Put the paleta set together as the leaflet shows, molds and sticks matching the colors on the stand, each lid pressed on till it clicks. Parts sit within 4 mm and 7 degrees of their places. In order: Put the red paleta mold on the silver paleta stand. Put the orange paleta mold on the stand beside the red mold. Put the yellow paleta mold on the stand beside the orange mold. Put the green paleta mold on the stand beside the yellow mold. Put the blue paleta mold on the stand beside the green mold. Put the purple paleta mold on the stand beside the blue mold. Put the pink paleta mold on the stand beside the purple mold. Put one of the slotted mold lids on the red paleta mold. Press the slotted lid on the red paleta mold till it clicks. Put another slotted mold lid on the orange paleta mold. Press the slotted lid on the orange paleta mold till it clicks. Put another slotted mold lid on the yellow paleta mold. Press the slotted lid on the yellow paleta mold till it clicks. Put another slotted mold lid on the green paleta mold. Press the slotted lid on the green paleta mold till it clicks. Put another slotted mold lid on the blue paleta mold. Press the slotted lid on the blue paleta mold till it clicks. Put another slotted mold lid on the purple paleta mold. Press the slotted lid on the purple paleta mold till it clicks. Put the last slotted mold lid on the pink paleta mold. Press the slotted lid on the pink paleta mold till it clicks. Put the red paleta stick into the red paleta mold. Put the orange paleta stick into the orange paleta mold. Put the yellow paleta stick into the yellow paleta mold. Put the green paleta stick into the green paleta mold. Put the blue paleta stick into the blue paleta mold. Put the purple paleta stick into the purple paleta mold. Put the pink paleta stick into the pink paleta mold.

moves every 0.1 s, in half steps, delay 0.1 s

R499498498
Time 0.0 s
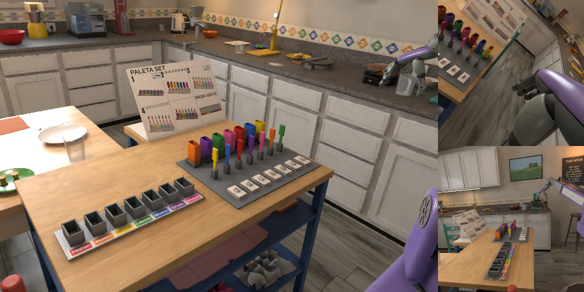C529 R641571486500600500438500579093t515490622i521603619m504605623r487605619l472601598e652531445

Rm500499500
Ri498500500m500485501r500493502l500498501
R500500500i496500500m500461494r500464501l501481507
Ri495500500m501443477r501442485l504457503
Rm502450466r503440464l509440482
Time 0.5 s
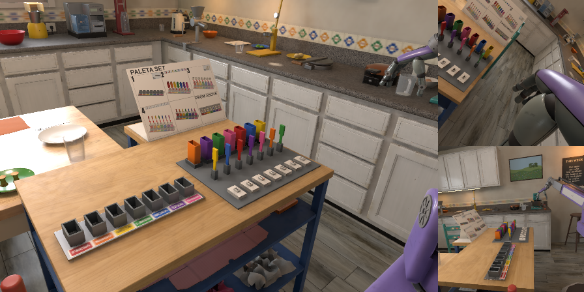C529 R641571486500600500438500579085t515490622i518603619m504577621r487582623l472590604e652531445

Rm502471471r504463462l509452467
Rr503485473
Rm501497494r501496488l502494488
Rr500498494l502499494
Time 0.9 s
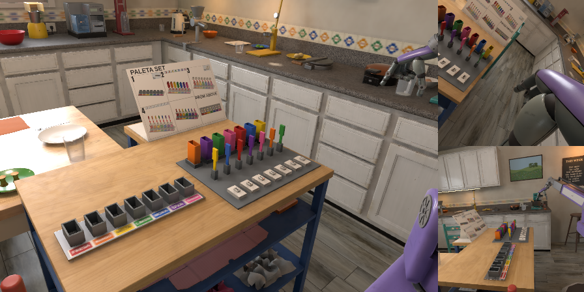C529 R641571486500600500438500579065t515490622i516603619m506537588r491532581l481533574e652531445

R480504506t500504500i499497501r500499497
R453512516t500508500i499494502
R423522529t500510500i500491503
R404530536t500511500i500490503
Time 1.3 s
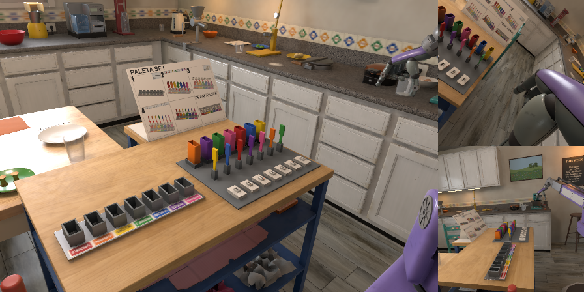C529 R634573489500600500438500579054t515497622i515597620m507537587r491531579l482533571e646533448

R393534541500498500500t500511500i500490502
R389534542t500505500i500495501m500500499r500500499
R389534542t501515499i501485501m500498496r500499496l501499497
R389534542t500499500i500499500m499500500r500500499l501500500
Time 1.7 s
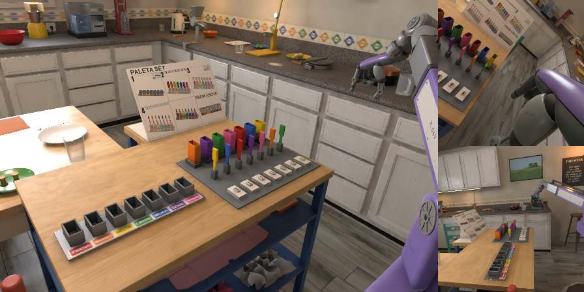C529 R616579496500600499438501578041t515507622i515588622m507536587r491531578l482533570e633537453

R390534543t499500500i500501500m500500501l500500501
R390532543t499496500i499505500m500501502
R390534543503498501500
R389534542
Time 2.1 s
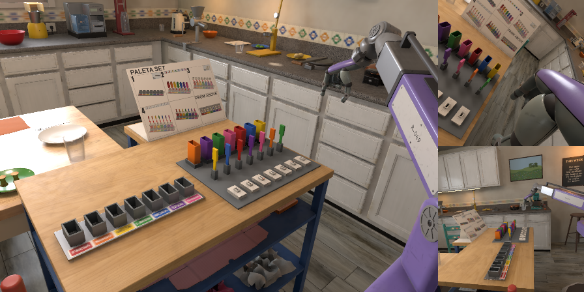C529 R592586505501600499437501578038t515509622i515587623m506536587r491531578l481532570e611544462

R389534542
R390534541
R391534542
R390534543501498502500
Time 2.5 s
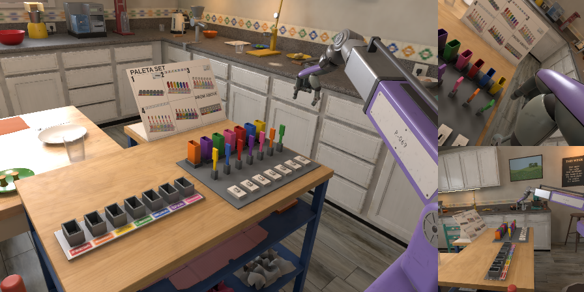C529 R571593513501600500437501578038t515508622i515587623m506536587r491531578l481532570e593549470

R390534543
R391534542
R393536541
R393540541
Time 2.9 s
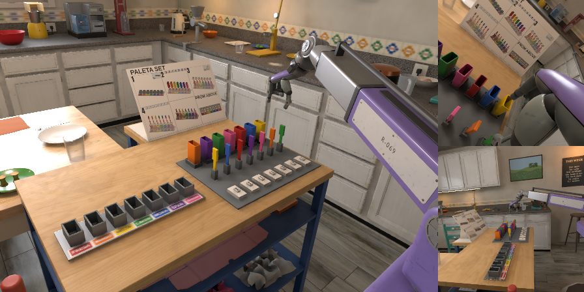C529 R550600521501600499436501577038t515508622i515587623m506536587r491531578l481532570e576555478

R395548540
R399556540
R418558532501498502500
R445556522
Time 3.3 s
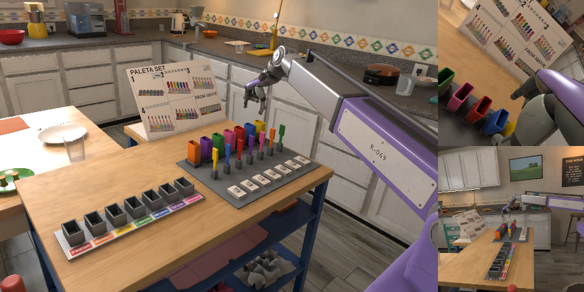C529 R533609528501600499436501577038t515508622i515587623m506536587r491531578l481532570e562561485

R473540510
R491520504
hold
hold
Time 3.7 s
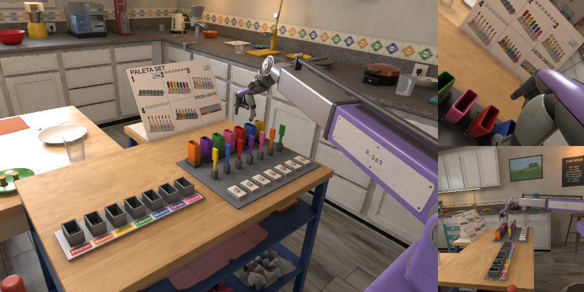C529 R527616530500600500435500576038t515508622i515587623m506536587r491531578l481532570e556568488

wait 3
R503496498
hold
hold
R501496497
hold
hold
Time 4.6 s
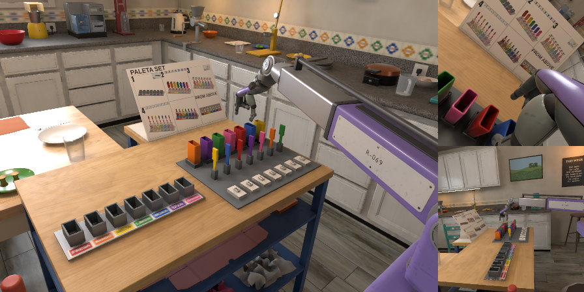C529 R527616530500600500435500576038t515508622i515587623m506536587r491531578l481532570e556568488

R493516497
R485536495
R485552495
R493554497502502499500t500501500i500497500
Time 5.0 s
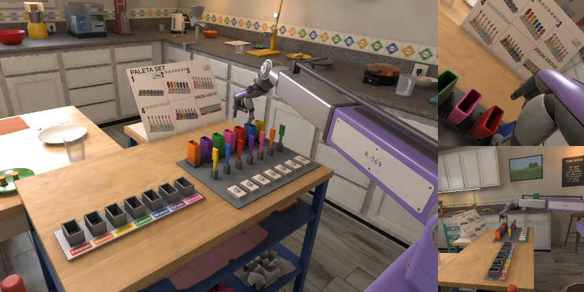C529 R525622530500600500435500576038t515508622i515587623m506536587r491531578l481532570e554573487

R499552498t500505500i500494500
R501544497i500496500
R501526497t500503500i500495500
Ri500493500
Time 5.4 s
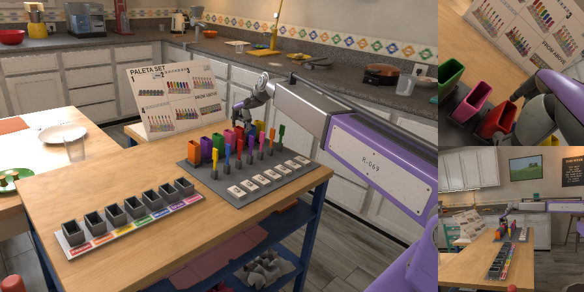C529 R525631530500600500436500577031t515513622i515581623m506536587r491531578l481532570e554581487

Rt500501500i500493500
Rt501502500i500494500
R502498499t501504500i500496500
Rt500499500i500501500
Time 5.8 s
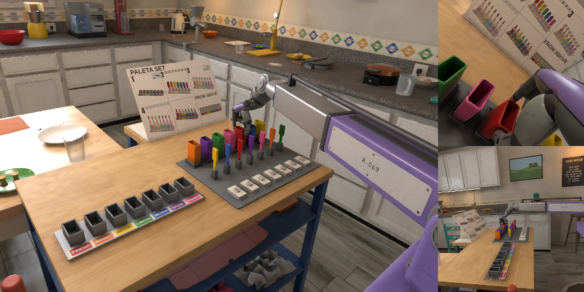C529 R525631530500600500436500577027t515514622i515575623m506536587r491531578l481532570e554581487

Rt500504499i500497500m500500499l501500500
Rt500509499i501492500m500498496r500499496l501499497
Rt501512498i501488499l502499496
Rm500498496r500499496
Rt501515498i501486498m500498496r500499496l502500496
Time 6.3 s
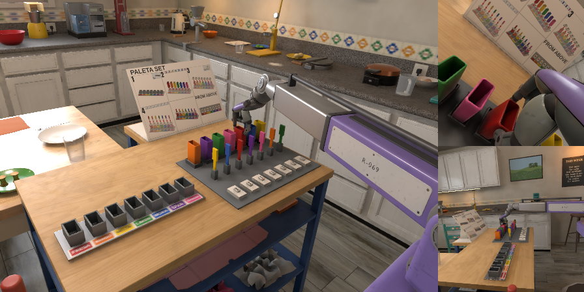C529 R525631530500600500436500577024t515515622i515574623m506535583r492531575l482531567e554581487

R502484499m500498496r500499496l502500496
R502458499m500499496r500499496l501500496
R501426497m500499496r500499496l501499496
R497400492m500499496r500499496l501500496
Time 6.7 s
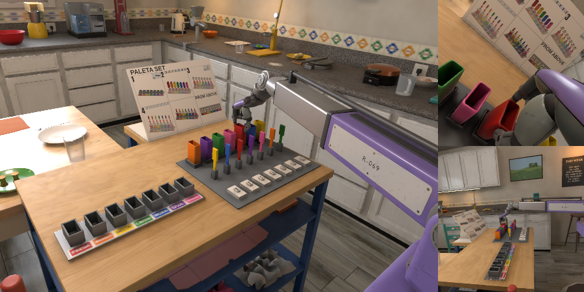C529 R525626530500600501436500577022t515516622i515573623m507533579r492529571l483531562e554578487

R485386481m500499496r500499496
R473384465m500499496r500499496l500500498
R457404445
R441436424m500500497r500500497l500500499
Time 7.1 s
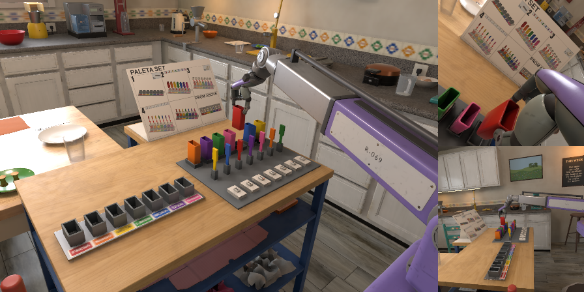C529 R521605526500600501436500577022t515516622i515573623m507532574r492528567l483531558e551561484

R427472409
R420494404
R419506402m500501498r500501498
R419508402
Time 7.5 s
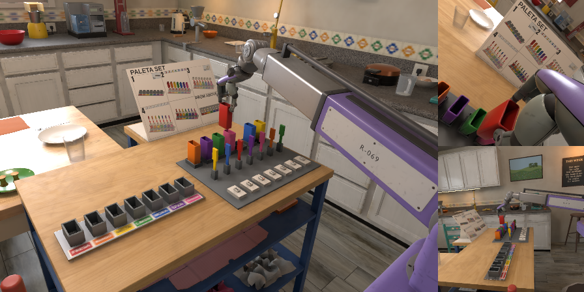C529 R505601506501600501436500577022t515516622i515573623m507532571r492528565l483531557e537555465

R419508402
R418508400
R421508401
R421508401
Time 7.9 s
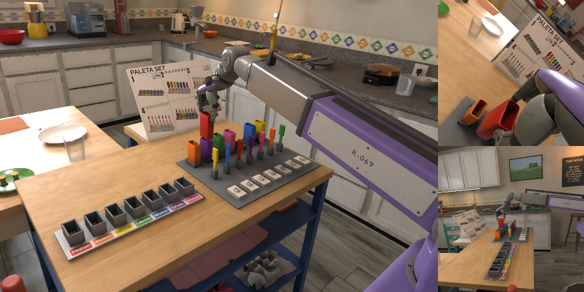C529 R489603488501600501436500577022t515516622i515573623m507533570r492529564l483531557e524557448

R419508402500498500500
R419510402
R420508404
R422508403
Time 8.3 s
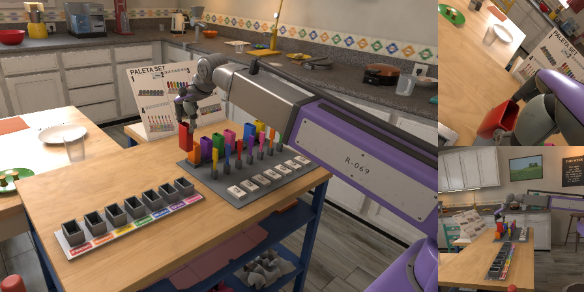C529 R475605471501600501436500577022t515516622i515573623m507533570r492529564l483531557e515559436

R419508402
R419508402
R419508402
R421508401
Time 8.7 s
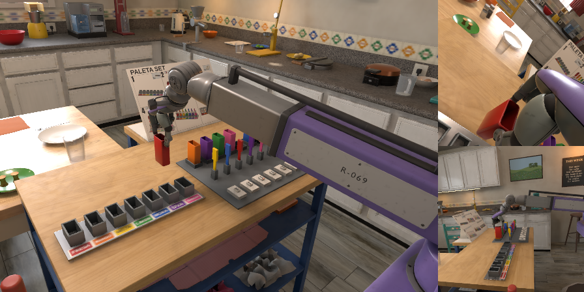C529 R457607450501600501436500577022t515516622i515573623m507533570r492529564l483531557e498561416

R422508403
R422508403
R420508404501500502500
R420508404
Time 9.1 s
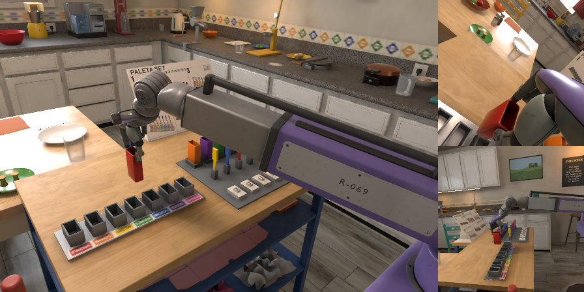C529 R444609433501600501436500577022t515516622i515573623m507533570r492529564l483531557e488562404

R422508403
R421508401
R422510403
R422514406
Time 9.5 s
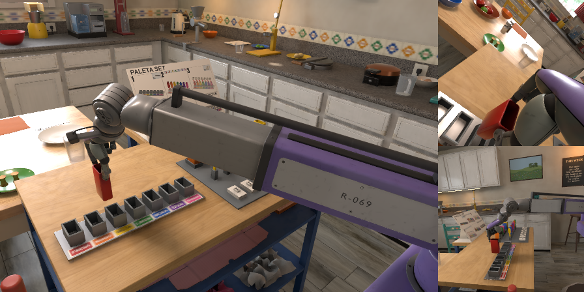C529 R426611412501600502436499577022t515516622i515573623m507533570r492529564l483531557e470564385

R432522418
R450532437
R470530462
R489516483
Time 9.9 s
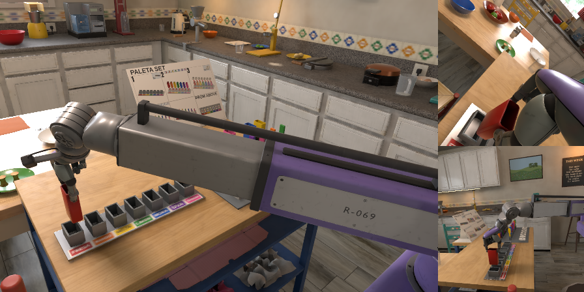C529 R415617399501600502436499577022t515516622i515573623m507533570r492529564l483531557e460569374

R499502496
hold
hold
R501502502
R502508503498500501500
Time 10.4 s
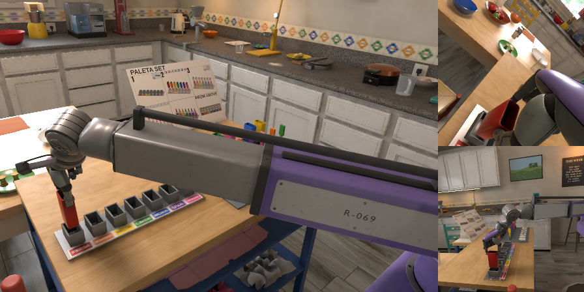C529 R414617399500600502436499577022t515516622i515573623m507533570r492529564l483531557e460569373

R502512503497500499500
R502514503
R501514502
R501516502
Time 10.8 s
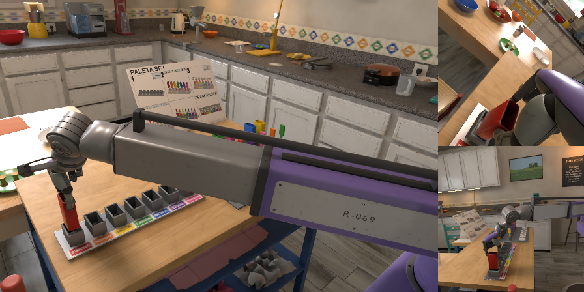C529 R414620399501600501436500577022t515516622i515573623m507533570r492529564l483531557e459572374

R503524501
R503532501t500514497r499500498
R503538501
R502536499
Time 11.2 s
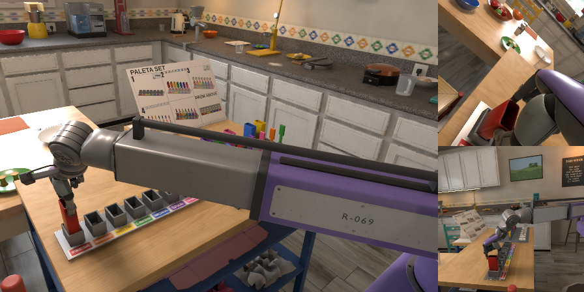C529 R414626399501600501436500577022t515516622i515573623m507533570r492529564l483531557e459577375

R502524499
hold
hold
hold
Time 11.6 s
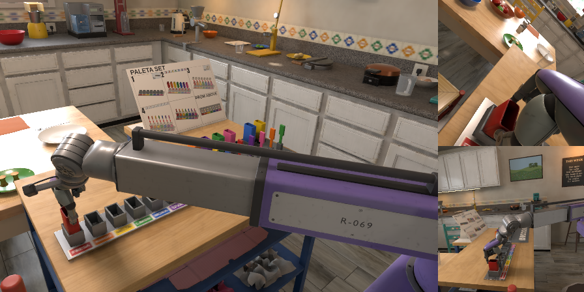C529 R414630399501600501436500577022t514516622i515573623m507533570r492529564l483531557e459580374

Rt501507499i501493499r500500499
R503496501t500499500i500499500r500500501l500500501
Ri500501500r499500500l499500500
Rt500499500r500500499l501500500
Rt500499500i500501500r500500499l501500500
Rt500499500l501500500
Rt500495500i500505500m500500501r500500501l500500501
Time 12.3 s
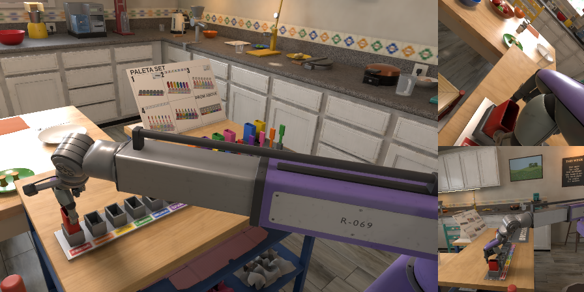C529 R414630399501600501436500577026t514513622i515576623m507533570r492529564l483531556e459580374

Rt500495500i500508500m500502505r500501505l500501505
Rt500497500m500501511r500501506l500500505
Rt500501500m500502511l500501509
Rm500502509r500501503l500500505
